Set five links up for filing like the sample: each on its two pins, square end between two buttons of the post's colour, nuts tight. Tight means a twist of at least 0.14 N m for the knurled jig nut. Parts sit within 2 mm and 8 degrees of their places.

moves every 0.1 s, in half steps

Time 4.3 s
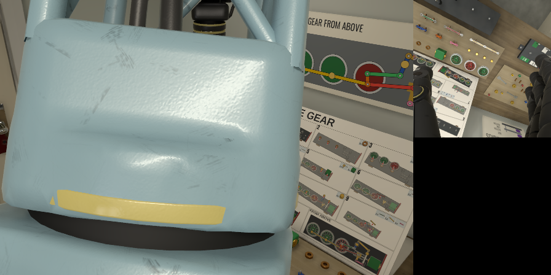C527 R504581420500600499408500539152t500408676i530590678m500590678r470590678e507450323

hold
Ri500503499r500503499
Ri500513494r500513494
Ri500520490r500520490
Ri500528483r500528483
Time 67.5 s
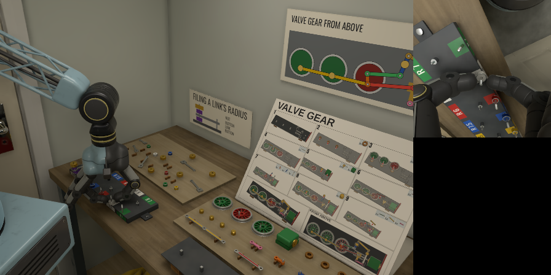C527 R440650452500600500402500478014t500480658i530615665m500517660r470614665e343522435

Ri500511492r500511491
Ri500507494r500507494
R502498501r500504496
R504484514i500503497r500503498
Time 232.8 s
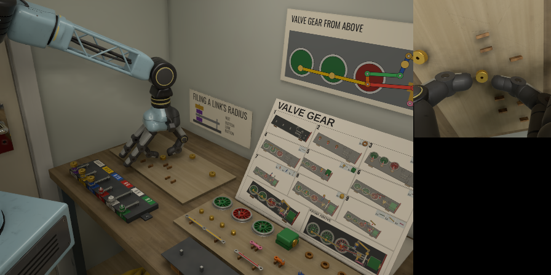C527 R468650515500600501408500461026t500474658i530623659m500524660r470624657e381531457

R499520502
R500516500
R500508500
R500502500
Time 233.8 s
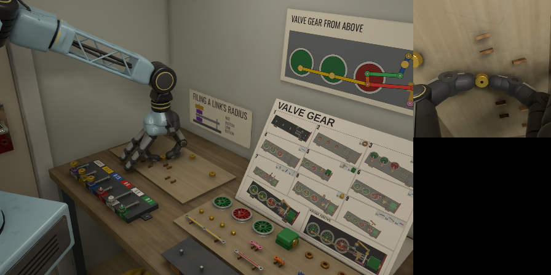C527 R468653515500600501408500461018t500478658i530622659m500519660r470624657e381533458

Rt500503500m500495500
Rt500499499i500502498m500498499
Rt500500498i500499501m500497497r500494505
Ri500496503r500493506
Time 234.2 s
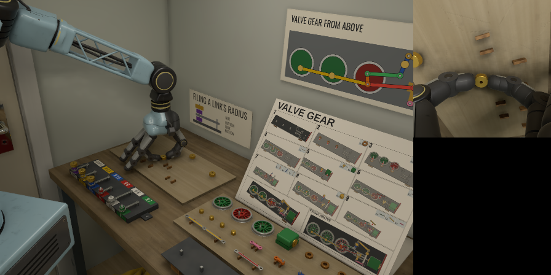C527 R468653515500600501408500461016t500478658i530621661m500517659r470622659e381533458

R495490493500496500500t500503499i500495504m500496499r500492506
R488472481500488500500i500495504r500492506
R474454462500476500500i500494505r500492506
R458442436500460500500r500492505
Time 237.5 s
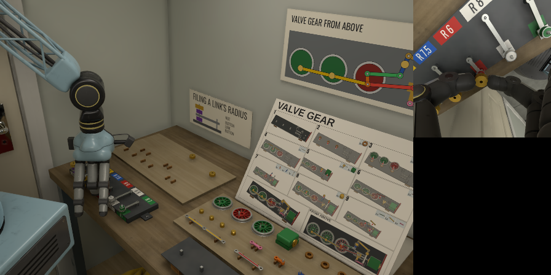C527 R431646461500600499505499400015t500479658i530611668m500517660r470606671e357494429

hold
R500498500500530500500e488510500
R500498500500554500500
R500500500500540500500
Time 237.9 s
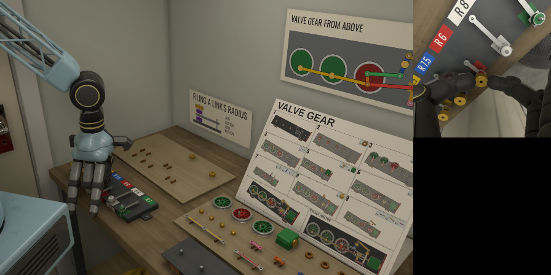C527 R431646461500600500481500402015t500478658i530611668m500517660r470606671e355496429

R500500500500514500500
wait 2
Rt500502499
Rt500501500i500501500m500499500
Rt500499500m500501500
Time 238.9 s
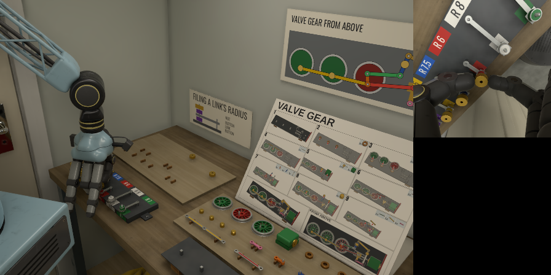C527 R431646461500600499479499402018t500477658i530609670m500518660r470606671e355496429

hold
Rt500499500i500508495m500503500r500506496
Rt500501500i500507495r500512492
R500500500500506500500i500507495r500513490
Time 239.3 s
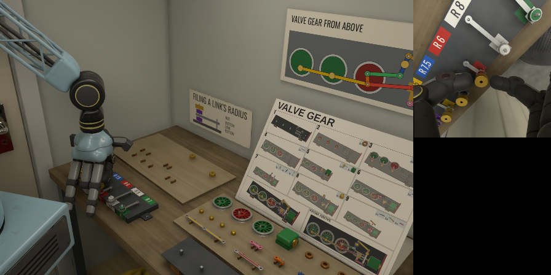C527 R431646461500600499479499402023t500475658i530612667m500522660r470612667e355496429

R502502501500534500500i500508493r500511491
R502504501500566500500i500509492r500505496
R502504501500580500500i500509492r500503497e482524503
R505504503501576498500i500508493r500505496
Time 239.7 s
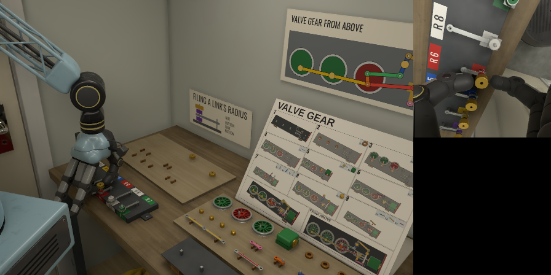C527 R432647461500600500442500418023t500476658i530618663m500522660r470619662e353499430

R515504513500548500500r500505496
R519502523i500505496r500505496
R487500515i500505496r500504496
R453500498i500503497m500493498
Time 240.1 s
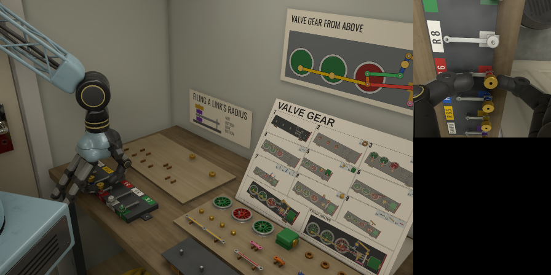C527 R432647464499600500426499433028t500476658i530624658m500527662r470622659e352501431

R481500466m500493498r500503497
R533498447i500501499m500498499e516492505
R550500490500500500500i500503497
R524500539t500503499r500505496
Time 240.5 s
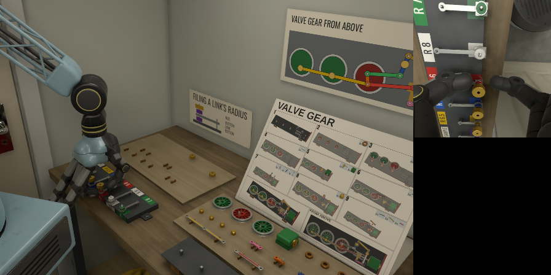C527 R434647459500600500426500432023t500474658i530622659m500521660r470622660e353500431

R473500542
R446500510r500502498
R482500467
R533500447e518492508
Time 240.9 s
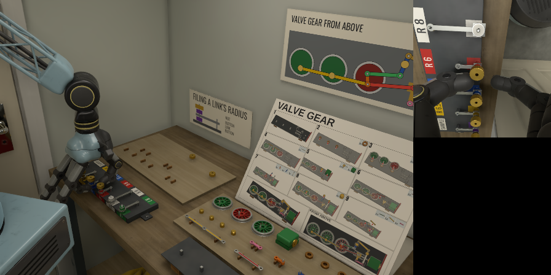C527 R428647461500600500427501432025t500474659i530622659m500522660r470625657e350500428

R548500489e527506525
R524500539e515516522
R475500543e486510496
R447500511e464496470
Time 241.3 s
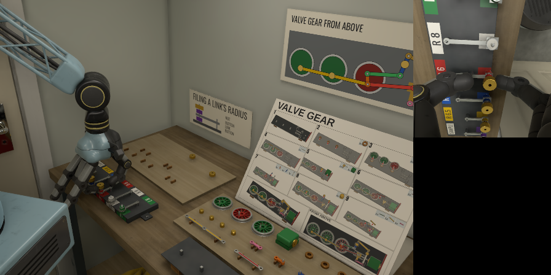C527 R432647463500600500427500432028t500475658i530622659m500527661r470625657e352501431

R482498467m500494499e485488482
R533500447m500498500e521488508
R548502489e532502525
R525500537m500501500e517514522
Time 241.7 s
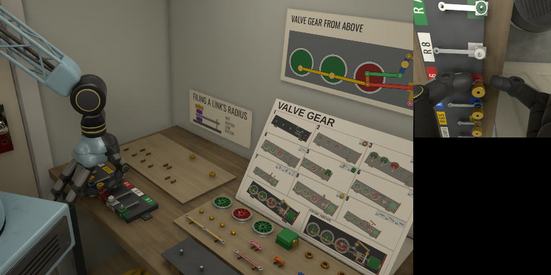C527 R434647458500600500427500432023t500475659i530622659m500521660r470625657e353500431

R475498543e484510495
R445500512m500497499
R481500468m500494498
R533500447m500498500
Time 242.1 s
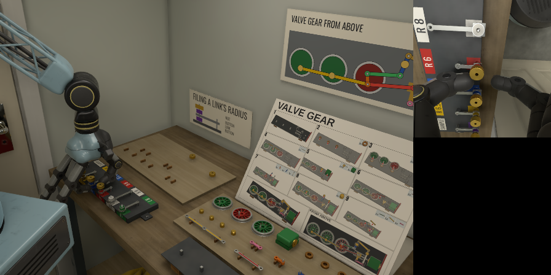C527 R428647461500600500427500432025t500474659i530622659m500523660r470625657e349500428

R550500490
R525500537e515516522
R474500541e481514496
R445500512m500497499e461498471
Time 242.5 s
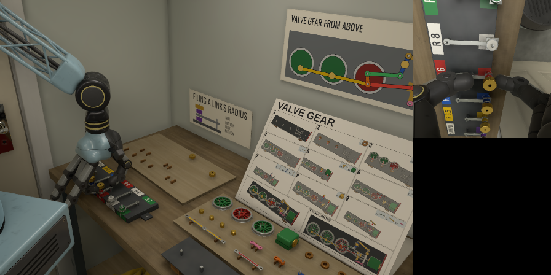C527 R432647463500600500427500432028t500475658i530622659m500527662r470625657e352501431

R481500468m500494498e485490482
R535500448m500498499e521490508
R548500489e533502524
R525500537e517514522
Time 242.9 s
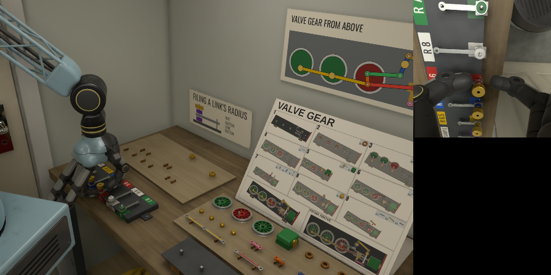C527 R433647458500600500427500432024t500474659i530622659m500522660r470625657e353500431

R476500542m500501500e486510496
R447500511m500497499e465496473
R481498468m500494498e485488482
R532500449m500498500e521490508
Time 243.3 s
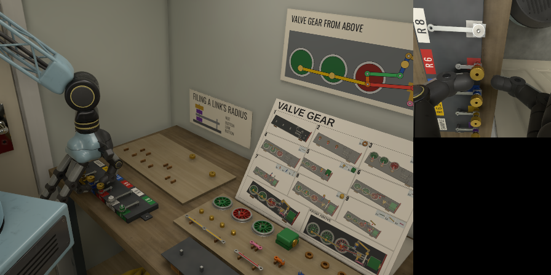C527 R428647462500600500427500432024t500476658i530622659m500523660r470625657e349500428

R548502489e533504524
R525500537e517514522
R476500542e484510495
R446500513m500497499e463496472
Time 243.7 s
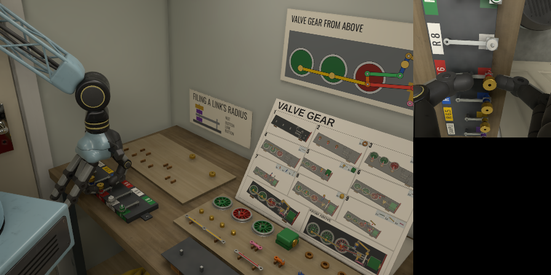C527 R432647463500600500427500432028t500475658i530622659m500527662r470625657e352501431

R481500468m500494498e485488482
R533498447m500498499e521488508
R548500489e534502525
R525500537e517514522
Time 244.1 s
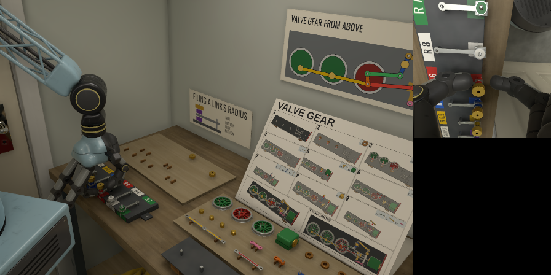C527 R433647457500600500427500432024t500474659i530622659m500521660r470625657e353500431

R476500542m500501500e484512495
R446500513m500497499
R480500470m500494498
R533500447m500498500
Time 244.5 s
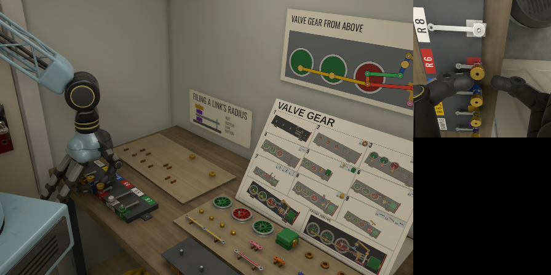C527 R428647461500600500427500432024t500475659i530622659m500522660r470625657e349500428

R548502489
R525500537e515516522
R474500541e481514496
R446500510m500497499e463498472
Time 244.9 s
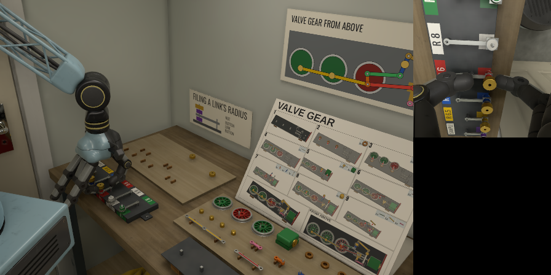C527 R432647463500600500427500432028t500475658i530622659m500527662r470625657e352501431

R481500468m500494498e487490483
R532500445m500498499e519488507
R542502455
R519500476t500504498m500501500
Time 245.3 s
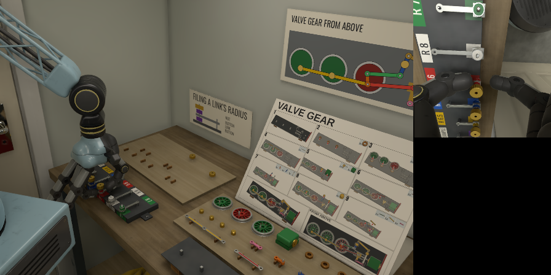C527 R434647456500600500427500432024t500474659i530622659m500521660r470625657e353499430

hold
Rt500501500
hold
hold
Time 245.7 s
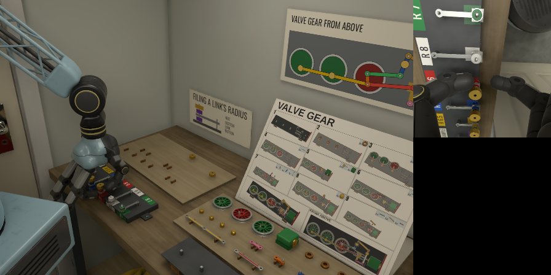C527 R434647455500600500427500432023t500476658i530622659m500522660r470625657e353499430

R508498535
R508498562
R475500548
R446500510e461498471
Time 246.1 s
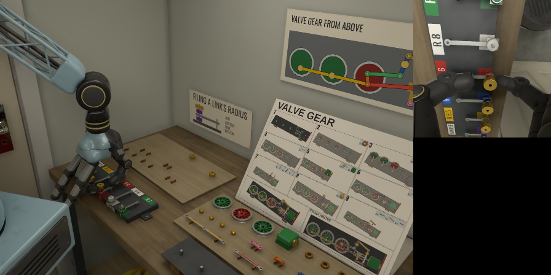C527 R433647463500600500427500432028t500476658i530622659m500528662r470625657e353501431

R479500469m500493498e482492483
R533500447m500498499e519490507
R549500487t500501499e531502523
R525500537t500503498e517514522
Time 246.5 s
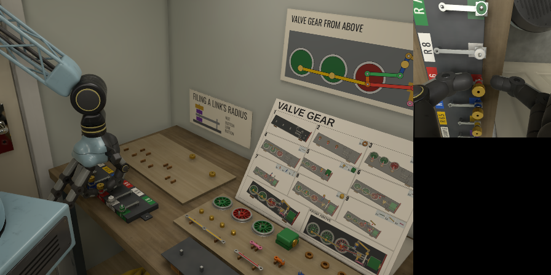C527 R434647458500600500427500432024t500475659i530622659m500522660r470625657e353500431

R473500542t500501499e486510496
R446500510e463496472
R481498468m500494499e485488482
R532500449m500498500e521488508
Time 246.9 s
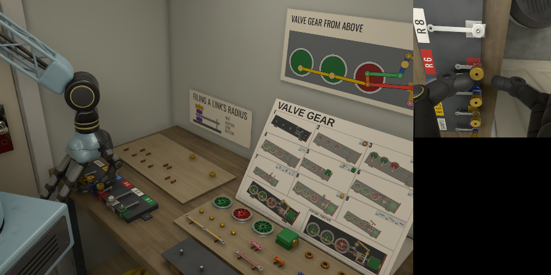C527 R428647461500600500427500432025t500474658i530622659m500523660r470625657e349500428

R548502489e533502524
R525500537t500504499e517514522
R476498542t500502500e484510495
R447500511t500501500
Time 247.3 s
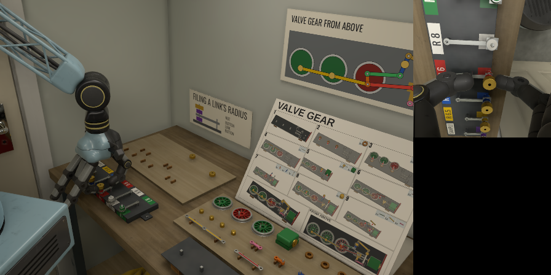C527 R432647463500600500427500432027t500476658i530622659m500527662r470625657e352501431

R481500468m500494498
R532500449m500498499
R548500489
R525500537m500501500
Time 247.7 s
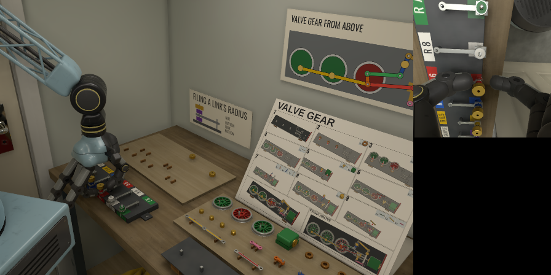C527 R434647459500600500427500432023t500475658i530622659m500521660r470625657e353500431

R474500541e481514496
R445500512e459502471
R481500468m500494499e482494483
R535500448m500498500
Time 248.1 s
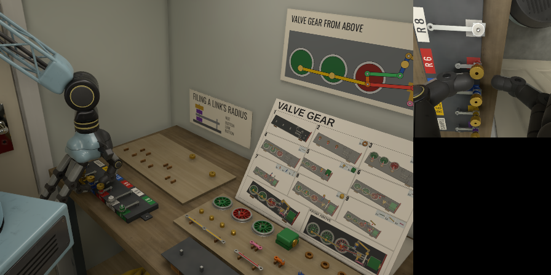C527 R428647461500600500427500432025t500474659i530622659m500523660r470625657e349500428

R548500489m500499500
R525500537
R474500541
R447500511
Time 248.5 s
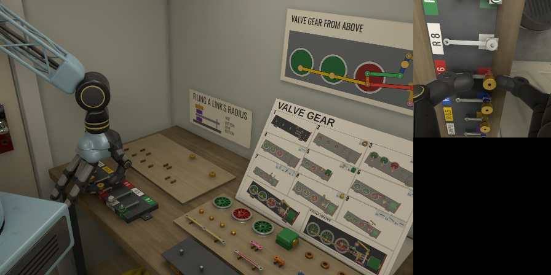C527 R432647463500600500427500432027t500476658i530622659m500527662r470625657e352501431

R481498468m500494498e483492481
R533500447m500498499e517492507
R548502489e530504524
R525500537e517514522
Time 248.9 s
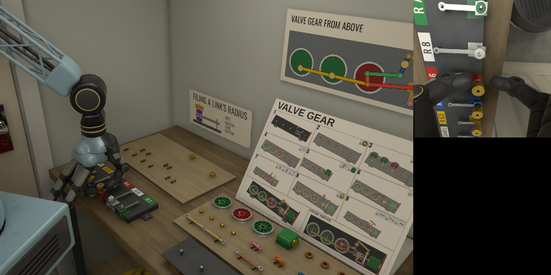C527 R434647458500600500427500432023t500475658i530622659m500521660r470625657e353500431

R476500542m500501500e484510495
R445500512e463496472
R481500468m500494499e485488482
R535500448m500498500e521488508
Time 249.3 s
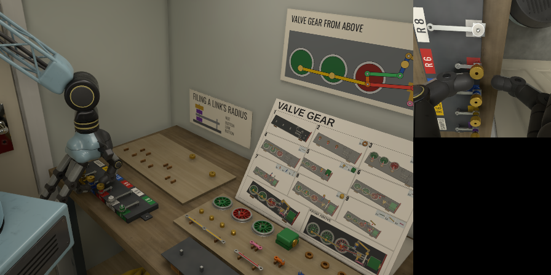C527 R428647461500600500427500432025t500474659i530622659m500523660r470625657e349500428

R548500489e533500524
R525498537e517514522
R474500541e483512497
R446502510e463498472
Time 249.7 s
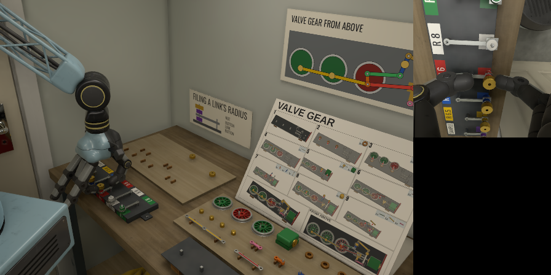C527 R432647463500600500427500432027t500476658i530622659m500527662r470625657e352501431

R481500468m500494498e485488482
R534498450m500498499e521488508
R548500489e533502524
R525500537m500501500e517514522
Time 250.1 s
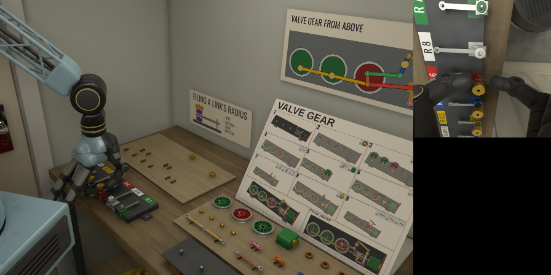C527 R434647459500600500427500432023t500475658i530622659m500521660r470625657e353500431

R476500542e484510495
R447500511e463496472
R481500468m500494498e485490482
R532500449m500498500e521488508
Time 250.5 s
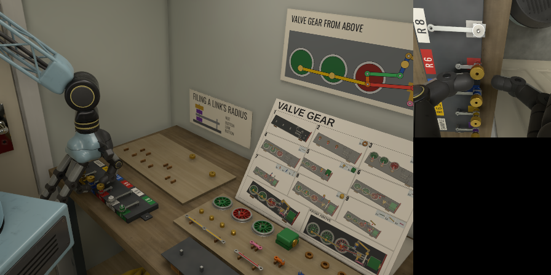C527 R428647461500600500427500432025t500474659i530622659m500523660r470625657e349500428

R548500489m500499500e533502524
R526500536e517514522
R474500541e484510495
R445500512e463496472
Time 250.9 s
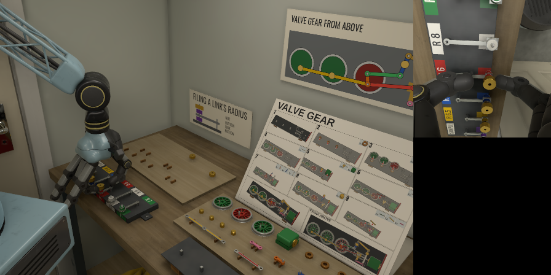C527 R434647463500600500427500432029t500476658i530622659m500528662r470625657e352501431

R481498468m500494498e485488482
R531500446m500498499e519488507
R536504474e523500516
R507504511500496500500
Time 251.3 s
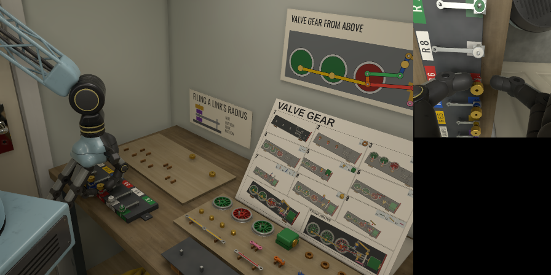C527 R433647457500600500427500432025t500474659i530622659m500522660r470625657e352500430

R491502527500466500500
R496502511500434500500
R504500500502418501500e518484501
R503498499502416501500
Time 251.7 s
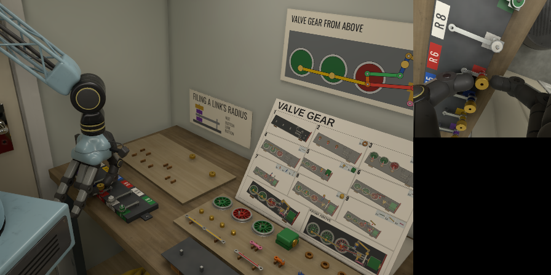C527 R432648461500600500453500412022t500476658i530622659m500522660r470625657e354498430

R500500500500416500500
R500500500500432500500e512488500
R503500499500466500500
R500500500
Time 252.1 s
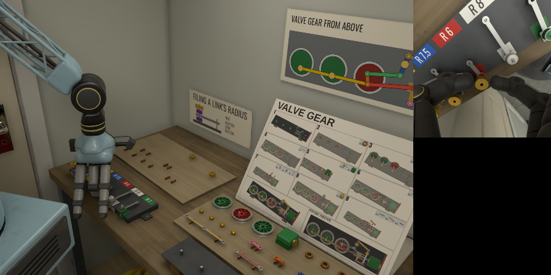C527 R432648461500600500505500400022t500476658i530622659m500522660r470625657e357496431

R500500500500500500500
hold
hold
Rt500503500i500503497m500497500
Rt500504500m500495500
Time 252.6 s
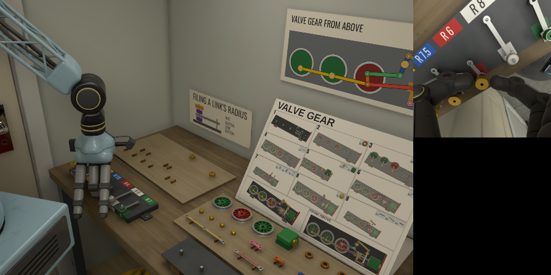C527 R432648461500600500506500400022t500476658i530622659m500522660r470625657e357496431

Rt500504500
Rt500501500i500503497m500499501
Rt500503498i500502498m500493497r500497502
Rt500508495i500498501m500485492r500493506
Rt500513492i500495504m500479487r500493506
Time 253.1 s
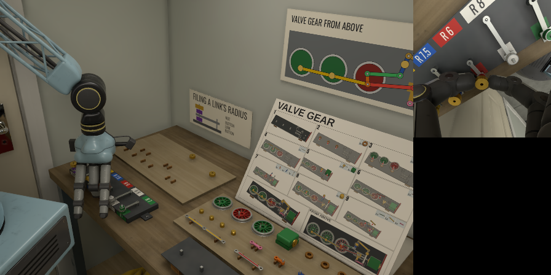C527 R432648461500600500505500400015t500479658i530619662m500517660r470622659e357496431

Ri500493505r500492506
Rt500514493i500495504m500479488r500492506
Ri500497502r500492506
Ri500499500r500492505
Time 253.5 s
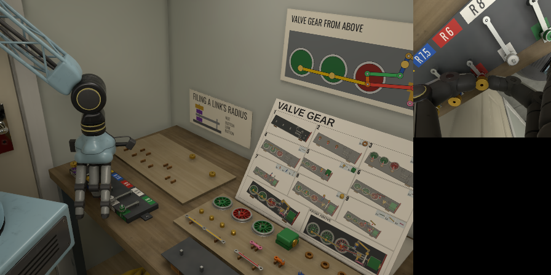C527 R432648461500600500506500400013t500480657i530609670m500517659r470613666e357496431

Rt500513493r500492505
Ri500496502r500492505
Ri500493504r500492505
R498498499500502500500i500492504r500493504
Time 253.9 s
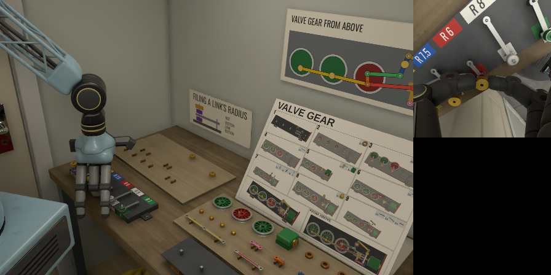C527 R432648461500600500506500400013t500480657i530605671m500517659r470603673e357496431

R498498499500506500500
R500498500500514500500i500495502
R500498500500524500500i500495502r500498500
R498498499500536500500
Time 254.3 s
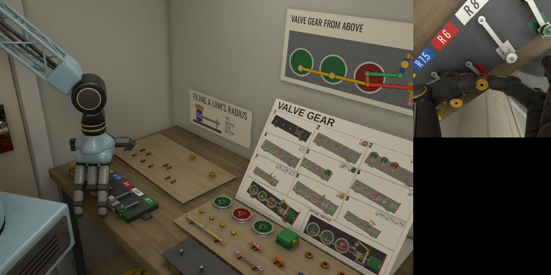C527 R432648461500600500496500400013t500480657i530598675m500517659r470598675e357496431

R498498499500548500500r500498501
R500498500500556500500
R500498500500558500500e480516498
R500498500500558500500
